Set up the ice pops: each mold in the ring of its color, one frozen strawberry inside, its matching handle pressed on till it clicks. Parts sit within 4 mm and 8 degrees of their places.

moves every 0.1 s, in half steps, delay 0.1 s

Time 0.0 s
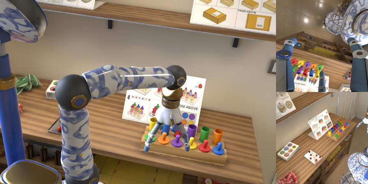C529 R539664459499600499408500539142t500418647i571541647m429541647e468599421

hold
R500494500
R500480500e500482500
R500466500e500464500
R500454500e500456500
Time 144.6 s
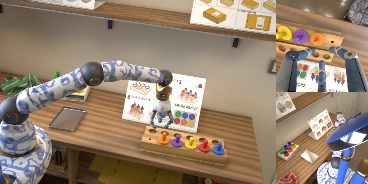C529 R547706540504600502414503550044t500470647i526515647m474515647e469631509

R525514481
hold
hold
hold
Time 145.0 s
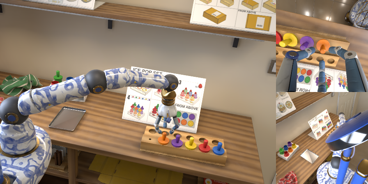C529 R550708538505600502414503551044t500470647i526515647m474515647e471636510

R500520500t500503500i497499500m503498500
R499542502t500505500i495498500m505497500
R499548502500502500500t500505500i495497500
R499542502t500505500i495497500m505497500
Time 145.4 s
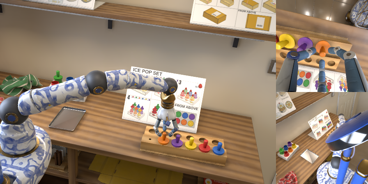C529 R550715538505600501414503551035t500475647i522513647m478513647e472638510

R500532500t500505500i495497500m505497500
R500522500t500505500i495497500m505497500
Rt500505500i495497500m505497500
Rt500505500i495497500m505497500
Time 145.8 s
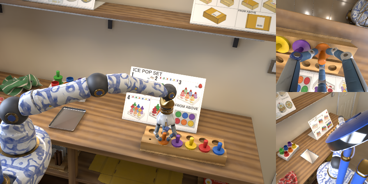C529 R550720538505600501414503552023t500481647i517510647m483510647e473640510

Rt500505500i495497500m505497500
Rt500505500i495497500m505497500
Rt500505500i499499500m501499500
Rt500506497i492495495m508495495
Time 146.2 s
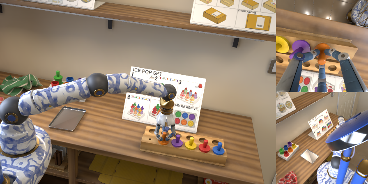C529 R550720538505600501414503552015t500485647i514508648m486508648e473639510

Rt500511494i484491490m516491490
Rt500515490i478488485m522488485
R500496500i480489487m520489487
R500474500t500514492
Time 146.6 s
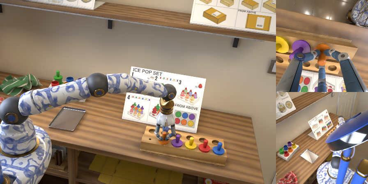C529 R550720538505600501414503552011t500487645i512507646m488507646e473639510

R498446499t500513493
R494422504
R486412511
R465426527
